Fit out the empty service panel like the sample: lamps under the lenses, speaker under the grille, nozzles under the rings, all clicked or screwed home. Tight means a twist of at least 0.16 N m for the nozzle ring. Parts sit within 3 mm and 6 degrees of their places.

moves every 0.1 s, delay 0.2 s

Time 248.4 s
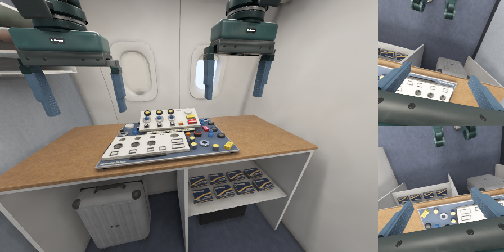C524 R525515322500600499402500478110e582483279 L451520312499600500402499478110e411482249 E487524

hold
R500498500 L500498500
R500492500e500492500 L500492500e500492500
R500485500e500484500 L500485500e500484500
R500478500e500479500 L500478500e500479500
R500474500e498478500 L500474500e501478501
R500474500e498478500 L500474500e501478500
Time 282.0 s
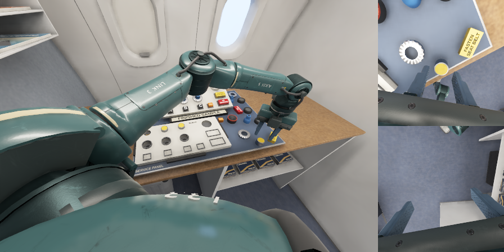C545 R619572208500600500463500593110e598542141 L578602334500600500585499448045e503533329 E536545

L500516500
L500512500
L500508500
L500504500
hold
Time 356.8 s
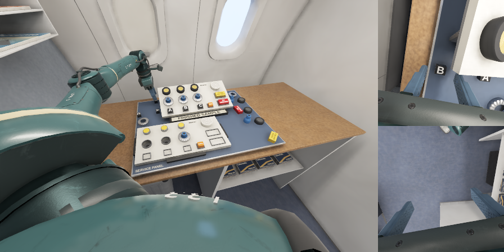C545 R619571208500600500463500593110e598542141 L451605415518598504523500403043e426549339 E536545

L500511500
hold
hold
hold
L500500500500500500464
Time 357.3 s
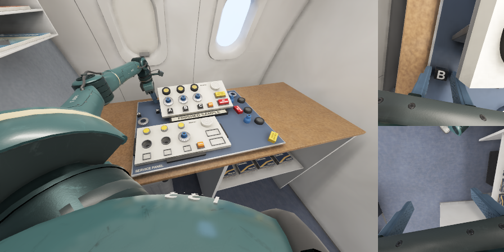C545 R619571208500600500463500593110e598542141 L451610415518598504523500403036e426551339 E536545

hold
hold
hold
hold
hold
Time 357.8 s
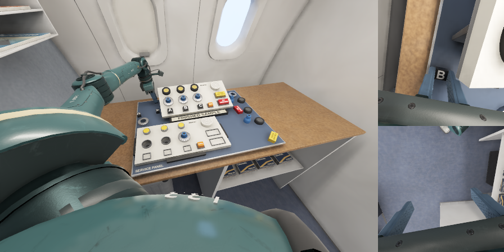C545 R619571208500600500463500593110e598542141 L451610415518598504523500403023e426551339 E536545

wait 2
L500493500
L500485500
L500472500
L500461500
L500451499
L502447497499499500500
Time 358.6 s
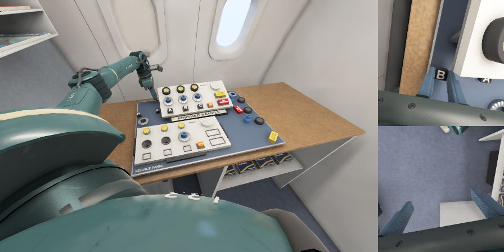C545 R619571208500600500463500593110e598542141 L451600415518598505523500403023e425547339 E536545

L510454486499498500500e489482497
L521465474499496500500
L528476462500494500500
L534482456500491500500
L537488453499489500500
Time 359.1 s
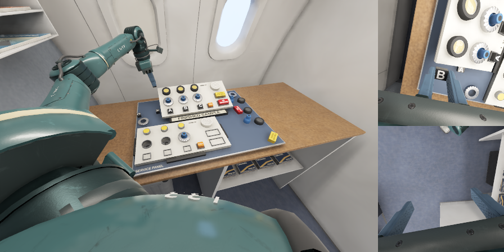C545 R619572208500600500463500593110e598542141 L458578406518598506529500404023e417540335 E536545

L537492452499488500500
L537495451499488499500
L537497451499487499500
L538499451498486500500
L538501452499485500500
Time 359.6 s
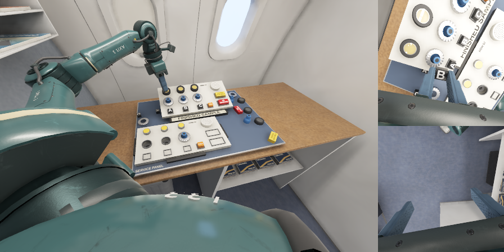C545 R619572208500600500463500593110e598542141 L477573380516598509548500412023e410540331 E536545

L538502452499485500500
L538503452499486500500e515499511
L538505451499486500500e520499513
L537506452499486500500e525500515
L536507452499487500500e533500517
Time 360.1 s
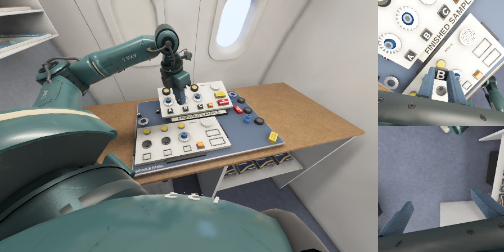C545 R619572208500600500463500593110e598542141 L496574355513598512569500428023e417540335 E536545

L536508453500487500500
L535511455500489500500
L533512458500490500500
L527513464499492500500
L522512471499495499500
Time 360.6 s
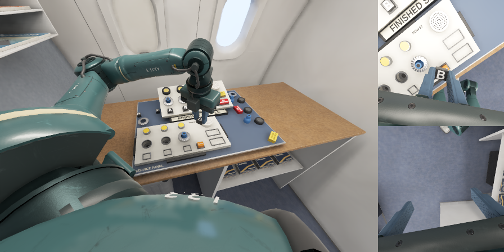C545 R619571208500600500463500593110e598542141 L514579330510598515583500444023e438541343 E536545

L514510481500497499500
L509507488
L504504494
hold
hold
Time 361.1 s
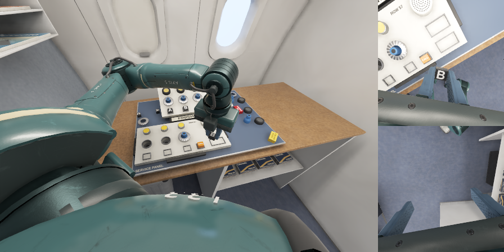C545 R619572208500600500463500593110e598542141 L521583320509598515586499449023e449543345 E536545

L500500500
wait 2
B500499503
B502497510
B504494522
B506491534
B507488545
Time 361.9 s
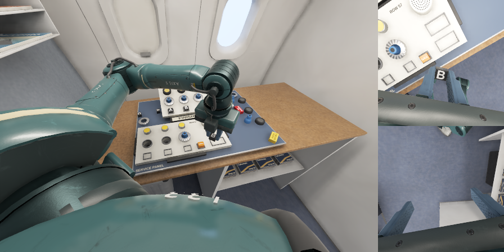C545 R619571208500600500463500593110e599542142 L521583320510598515586499449023e448543345 E536545

B509486555
B510484563
B512482570
B513480576
B513480579
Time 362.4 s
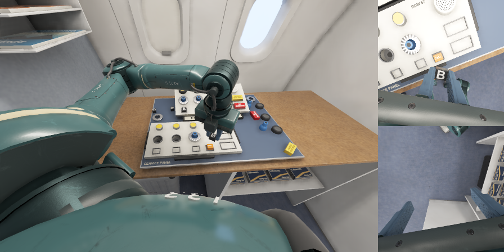C545 R619571208500600500463500593110e602542144 L521583320510598515586499449023e447543343 E536545

B513480580
B514480580
B514479579
B513481574
B511482569
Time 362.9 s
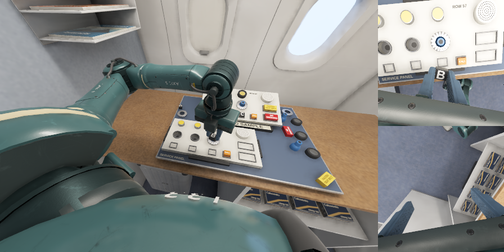C545 R619571208500600500463500593110e602542144 L521583320510598515586499449023e447543343 E536545

B510484563
B509486554
B507489543
B505492532
B503495521
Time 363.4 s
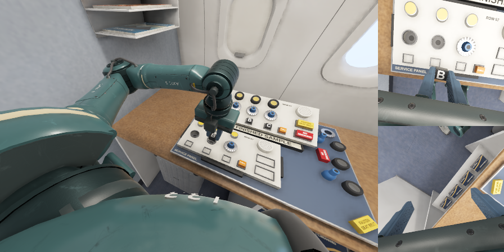C545 R619572208500600500463500593110e600542142 L521583320510598515586499449023e448543344 E536545

hold
hold
hold
hold
hold
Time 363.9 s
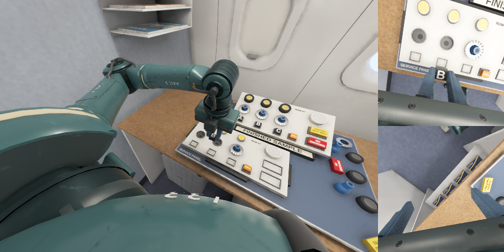C545 R619571208500600500463500593110e598542141 L521583320510598515586499449023e449543345 E536545

E499500
E484501
E456502
E421504
E392505
E378506
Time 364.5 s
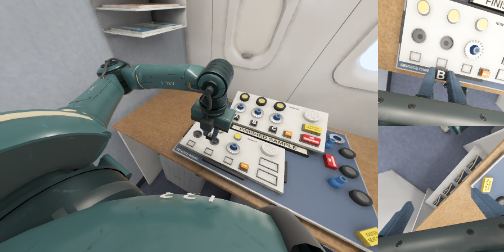C545 R620571220500600500454500589110e606542151 L513583322508598516590499457023e438543340 E530545

E381506
E402505
E437503
hold
hold
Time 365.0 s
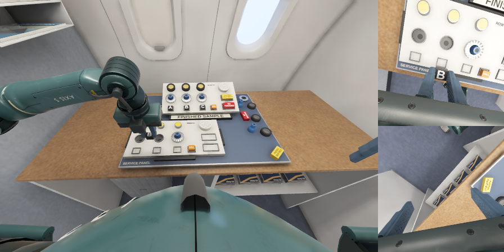C547 R606571289500600500413500549110e632541223 L460583315498598517599499514023e388542289 E497547

hold
hold
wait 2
L501505500
L502512501500501500500
L503521501
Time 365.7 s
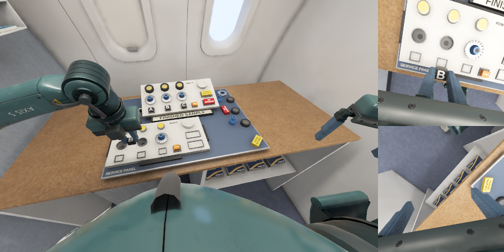C547 R602571296500600500410500543110e632541233 L454583312497598517598499521023e384543281 E493547

L503527501500501500500
L503530501
L502529500
L501522500
L500515500
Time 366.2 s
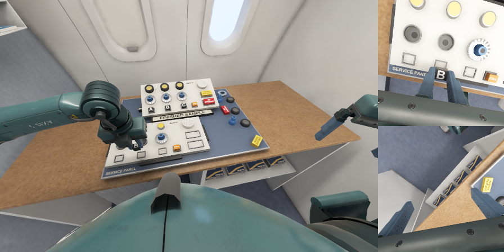C547 R602571296500600500410500543110e632541232 L455595312497598517598499520023e385549280 E493547

L500508500
L499505500
hold
hold
hold
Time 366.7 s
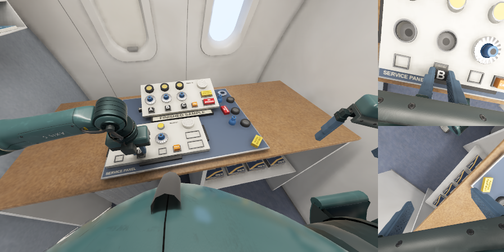C547 R602571296500600500410500543110e632541233 L455602312497598517598499520023e385552280 E493547

L500501501
L500502501500501500500
L500504500
L500504500
L500505500
L501504500
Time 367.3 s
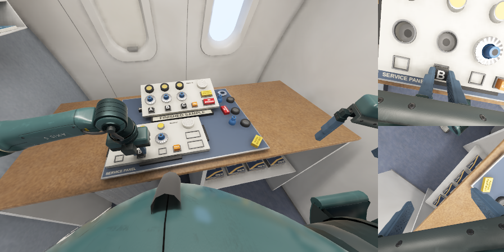C547 R602571296500600500410500543110e632541233 L455603313497598517598499519023e385552279 E493547

L501503500
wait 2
L500504500
L500507500
L500509500
L501510500
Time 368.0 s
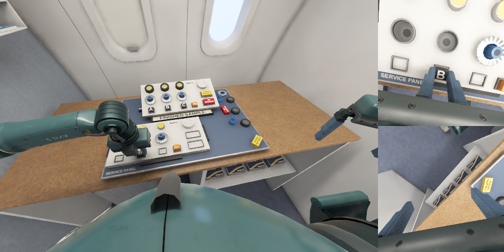C547 R602571296500600500410500543110e632541233 L455604313497598518598499519023e385553280 E493547

hold
hold
L501507500
L501504500
L501501500
L501500500
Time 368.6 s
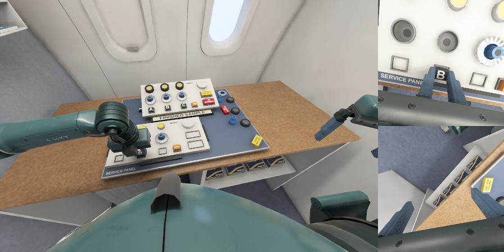C547 R602571296500600500410500543110e632541233 L455604313497598518598500519023e385553280 E493547

L501499500
hold
hold
L501499500500500500510
L501499500500500500509
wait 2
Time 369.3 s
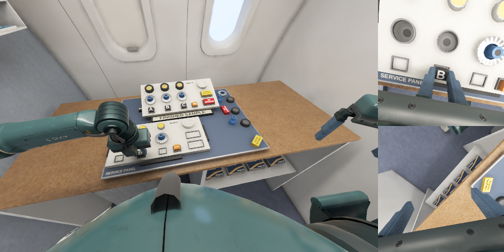C547 R602571296500600500410500543110e632541233 L455604313497598518598499519030e385553280 E493547

hold
hold
L500494500499500500504
L499487502
L493481511500503499500
L485481521499507499500
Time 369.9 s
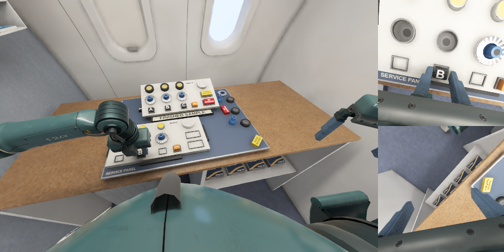C547 R602571296500600500410500543110e632541233 L455602313497598517598499519036e385552280 E493547

L477483533498515500500
L471486542497524500500
L468489548497530500500e497489498
L467493548496534501500e502490504
L466497548496538502500
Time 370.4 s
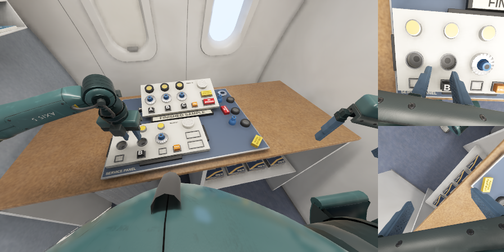C547 R602571296500600500410500543110e632541232 L445593328502599514600499493036e382546278 E493547

L465499549496540502500
L465502549497540502500
L465504548497538503500
L467507546498534503500
L469509544499530503500
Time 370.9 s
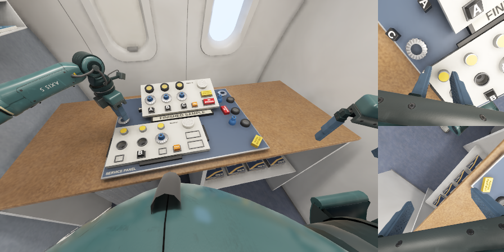C547 R602571296500600500410500543110e632541232 L427593354505600504573499432036e390544286 E493547

L473512538500524503500
L478513531500517503500
L486512521500510503500
L492510512501506502500
L496506506
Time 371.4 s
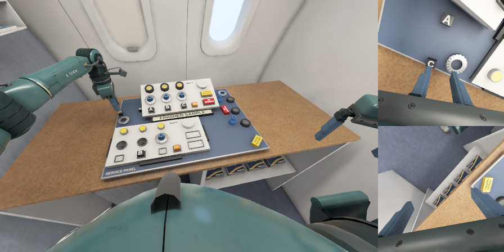C547 R602571296500600500410500543110e632541232 L413598373502600499538499407036e409543299 E493547

hold
L501501501
hold
hold
hold
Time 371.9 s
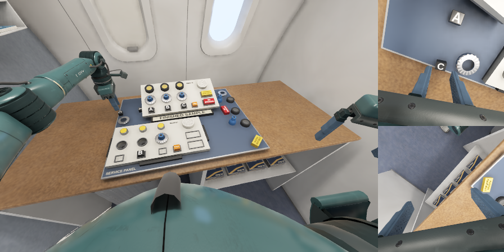C547 R602571296500600500410500543110e632541233 L412600376501600500535500406036e412543300 E493547

L499507500
L499514501500499500500
L500519501499498500500
L500520500
L500516500
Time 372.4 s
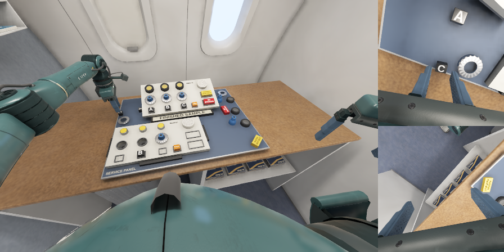C547 R602571296500600500410500543110e632541232 L412605376501600500536499407036e414546301 E493547

L499511500
L500505500
hold
hold
L500500500
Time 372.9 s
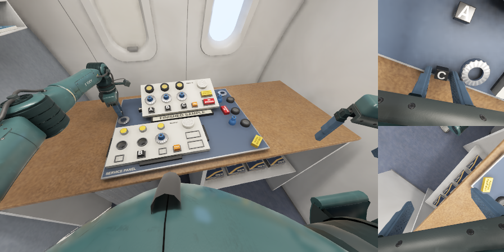C547 R602571296500600500410500543110e632541233 L412610376501600500536499407036e416548301 E493547

L500500500500500500464
hold
hold
hold
hold
hold
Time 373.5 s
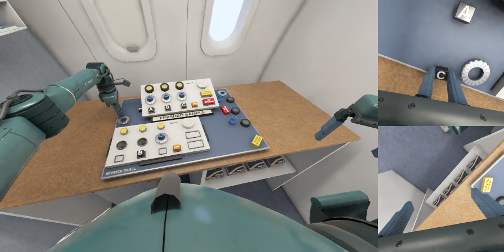C547 R602571296500600500410500543110e632541233 L411610376501600499536499407023e415548301 E493547

L501494499
L503486497
L510479491500496500500
L517476483500492500500
L527476474500486500500
L535477467500480499500
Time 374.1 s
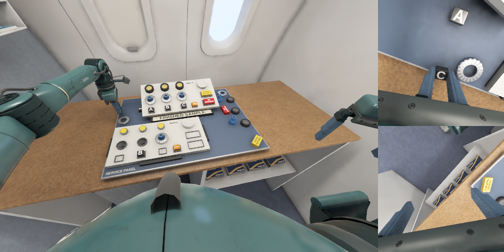C547 R602571296500600500410500543110e632541232 L414604373501600500540500408023e406545297 E493547

L540482462499475499500
L543487460499472500500
L545493459499469500500
L546496458499467499500
L545498458499466499500
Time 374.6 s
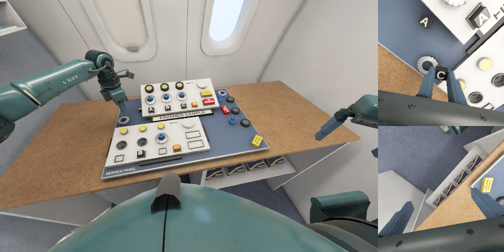C547 R602571296500600500410500543110e632541233 L433594355500600501573500431023e394544289 E493547

L545500458499466500500
L546504458499467500500
L545507458500469500500
L543509460500472500500
L539511464499477500500
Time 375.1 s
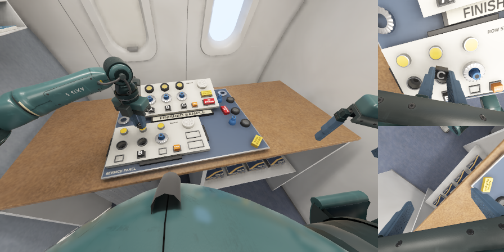C547 R602571296500600500410500543110e632541233 L457594333500600501599500484023e395547290 E493547

L532513471499482499500
L524513478500488499500
L515511486500493500500
L509510492500497500500e505501503
L504507497e502500501
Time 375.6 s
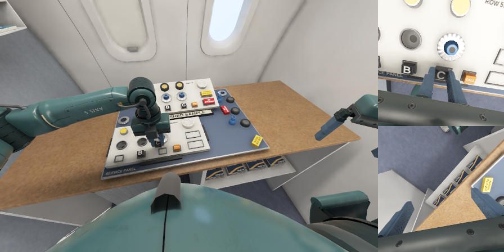C547 R602571296500600500410500543110e632541233 L474600317501600501598499518023e401552294 E493547

L501503499
hold
hold
L500501501500499500500
L500502501
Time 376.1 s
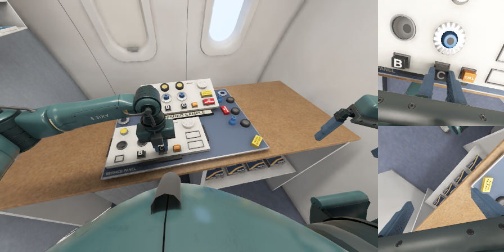C547 R602571296500600500410500543110e632541232 L475602315501600501598499519023e402552294 E493547

L500504501
L500504500
L500504500
L500504500
hold
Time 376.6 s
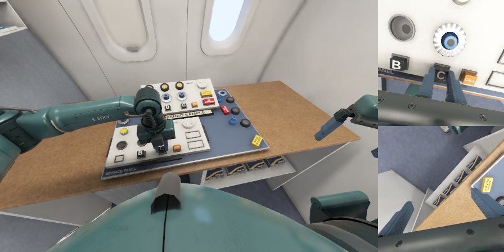C547 R602571296500600500410500543110e632541232 L475604316501600501598499520023e402553294 E493547

hold
L500504500
L500507500
L500509500
L500509500
L500510500
hold
